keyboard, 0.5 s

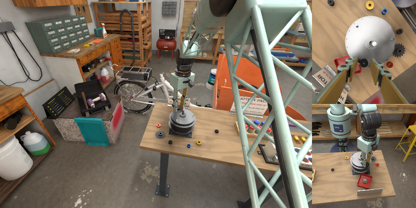R 153 587 746, 0 100 0, -87 0 -49, 41. Base. Camera 732, 0 60 80, 100 0 0

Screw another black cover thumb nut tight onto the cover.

> a1 r37 s1 q4 x1
